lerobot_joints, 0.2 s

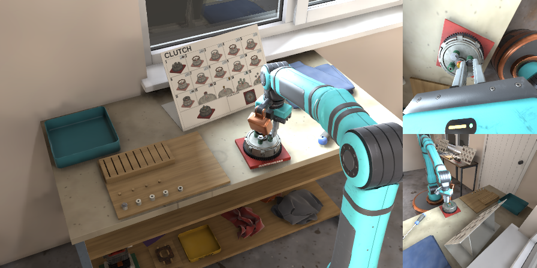R joints 29 0 111 0 69 -130, 564 -283 101, 1 0 -100, -98 -19 -1, 16. Camera -161 671 1103, 57 -50 -65, -68 -74 -2
{"j1.pos": 29.4, "j2.pos": -0.2, "j3.pos": 110.5, "j4.pos": 0.2, "j5.pos": 69.1, "j6.pos": -130.5, "grip.pos": 14}

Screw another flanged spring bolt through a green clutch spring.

{"j1.pos": 29.3, "j2.pos": -0.1, "j3.pos": 110.4, "j4.pos": 0.0, "j5.pos": 69.4, "j6.pos": -121.2, "grip.pos": 2}
